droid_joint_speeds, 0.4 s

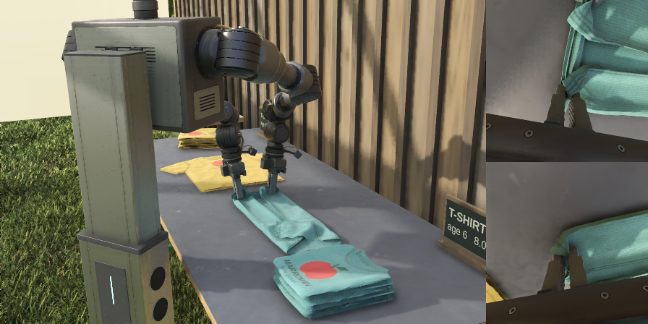R joints 72 6 -112 59 -63 4 5, 530 -106 25, -13 5 -99, -63 -77 4, 8. L joints 62 2 -98 79 -65 -24 121, 436 -27 27, 1 -16 -99, -66 -75 11, 8. Torso joints 865. Base. Camera -1053 -918 673, 83 48 -29, 50 -87 -3

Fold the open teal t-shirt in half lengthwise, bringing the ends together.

[0.15, 0.40, 0.14, 0.71, 0.09, -0.16, 0.20, 0.93, 0.13, 0.02, 0.15, 0.19, -0.20, 0.21, 0.05, 0.93, -0.001, 0.000, 0.000, 0.000]
